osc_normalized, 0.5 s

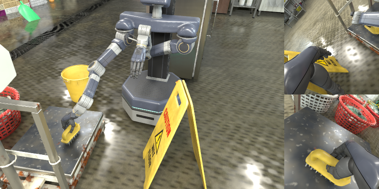R 658 -354 229, 17 2 -99, 11 -99 0, 0, tips 16 38 123, 22 55 125, 4 51 123, -12 49 122, -28 54 110. L 361 -33 540, 0 0 -100, -100 0 0, 96, tips 15 12 123, 21 -106 124, 4 -106 125, -13 -107 122, -28 -104 102. Camera 1360 320 1108, -78 -24 -57, -31 95 1

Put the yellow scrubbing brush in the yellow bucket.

[-0.165, -0.292, 0.429, -0.001, -0.002, -0.014, 1.00, -0.006, -0.014, 0.010, -0.005, -0.012, -0.008, 0.000, 0.000, 0.000, 0.000, 0.000, 0.000, -0.004, -0.003, -0.006, 0.000, 0.000, 0.000, 0.000, 0.000, 0.000, -1.00, 0.000, 0.000, 0.000, 0.000, 0.000, 0.000, 0.000, 0.000, 0.000, 0.000, 0.000, 0.000, 0.000, 0.000, 0.000]
